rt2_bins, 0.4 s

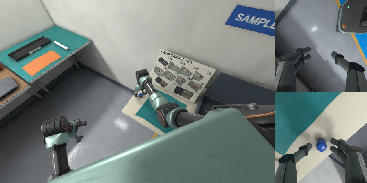R 548 -210 39, 0 0 -100, 11 99 0, 48, tips 0 -33 145, 12 32 147, -12 32 147. L 381 248 125, 15 0 -99, -99 0 -15, 53, tips 0 36 146, 12 -35 146, -12 -35 146. Base. Head -20 57. Camera 119 -24 808, 51 -19 -84, -34 -94 0

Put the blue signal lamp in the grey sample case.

0 128 128 128 128 128 128 218 128 138 128 128 119 128 128 119 128 128 128 128 128 128 128 146 128 128 128 128 128 128 128 128 128 128 128 128 128 128
